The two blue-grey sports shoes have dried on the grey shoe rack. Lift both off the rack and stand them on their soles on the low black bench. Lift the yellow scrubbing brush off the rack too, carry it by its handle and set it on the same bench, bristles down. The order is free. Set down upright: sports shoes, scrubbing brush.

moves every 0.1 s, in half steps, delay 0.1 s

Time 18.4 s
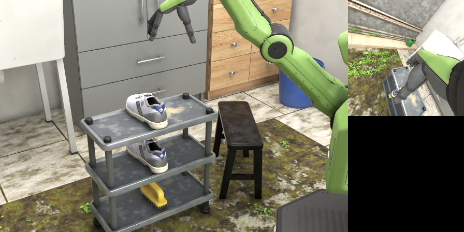C527 R500593554500600500402500522096t515488623i521606624m504606625r487607622e574598558

hold
R493504504502496501500
R483512510503492503500
R472522519505486504500
R464532525509482505500
R460544532513478506500
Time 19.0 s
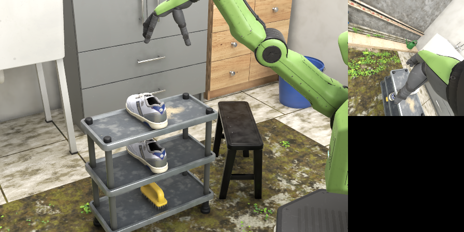C527 R496597557497600504401497514096t515488623i521606624m504606625r487607622e570602559

R457558540515474506500
R461568547519472507500
R469574549521472508500
R478578548523472509500
R484580547523474509500
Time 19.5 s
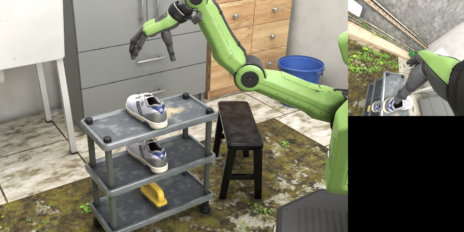C527 R485614570487598518401490488096t515488623i521606624m504606625r487607622e558624567

R491580547524476509500
R497580547526478510500
R502578544526480510500
R507578541528482510500
R512574539528484510500
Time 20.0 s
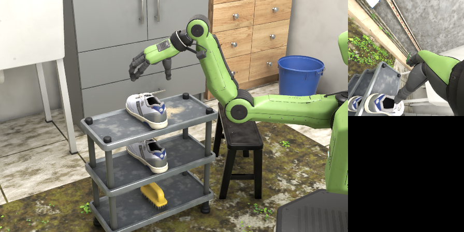C527 R483636583472589537408486464096t515488623i521606624m504606625r487607622e553655572

R512570537528486510500
R514562531526488510500
R513554527523490507500
R512546522521492506500
R511540518517494505500
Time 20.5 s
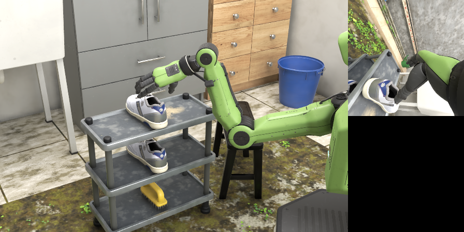C527 R486653592459574553414488450096t515488623i521606624m504606625r487607622e558680575

R509532513513494504500
R506524508512496501500
R505514506508498502500
hold
hold
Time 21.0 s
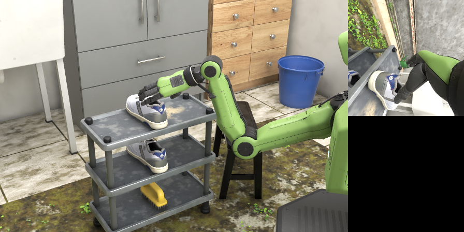C527 R488659595454566559417491445096t515488623i521606624m504606625r487607622e562690575

R499502502501500498500
R500516506506498500500
R501530511512496503500
R504544516517494505500
R505550520522494504500
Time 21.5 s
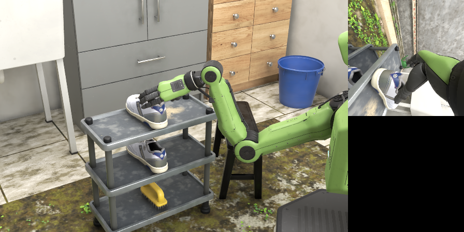C527 R488663596452562562418493443096t515488623i521606624m504606625r487607622e564694575

R500546523522496504500
R493536525517498505500
R484528527510502503500
R479524529504504499500
R482520526502504499500
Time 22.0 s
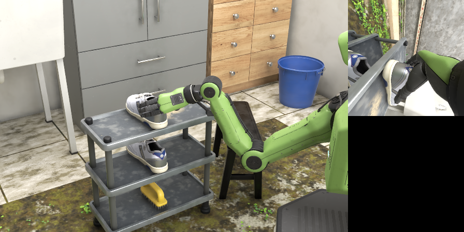C527 R486674603449551569419499441096t515488623i521606624m504606625r487607622e571704577

R488514519502502501500
R493506509
hold
R500498500500500500500
Rt500504501i500496501m500496500r500496500
Rm500495500r500495500
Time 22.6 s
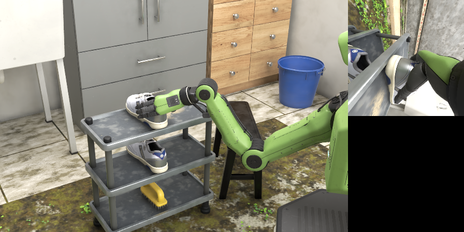C527 R484676607450550571418500442096t515488623i521606624m504606625r487607622e571704579

Ri500494501m500495500r500495500
Rt500507500i500494500m500495500r500495500
Ri500495500m500495500r500495500
Rt500505500i500496500m500495500r500495500
Rt500506500i500495500m500495500r500495500
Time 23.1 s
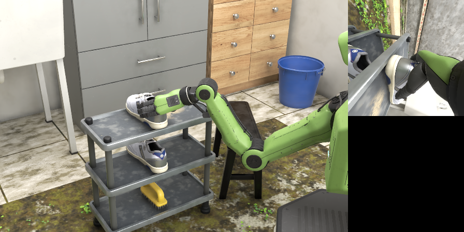C527 R484676607450550571418500442088t515496624i521597626m504599625r488599622e571704579

Rt500506500m500495500r500495500
Rt500506500i500496500m500495500r500495500
Rt500506500i500495500m500495500r500495500
Rt500506500i500495500m500495500r500495500
Rt500505500i500495500m500495500r500495500
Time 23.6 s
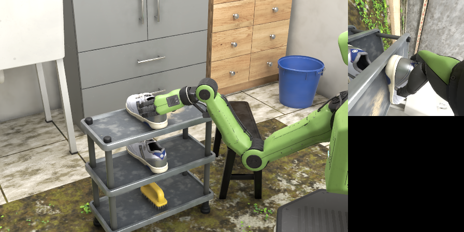C527 R484676607450550571418500442072t515504624i521591625m504591625r488591622e571704579

Rt500505500i500501500m500495500r500495500
Rt500505500i500501500m500495500r500495500
Rt500505500m500499500r500495500
Rt500512499i500492500m500497499r500498500
Rt501525497i500484500m500492499r500499500
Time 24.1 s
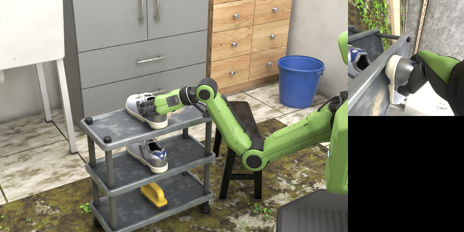C527 R484676607450550571418500442062t515511624i521589625m504586625r488583622e571704579

Rt503536492i500479498m500488498r500495499
hold
R501492498503498503500t503536491i499478498m500487498r500494500
R501484498505498504500
R501474496507496506500
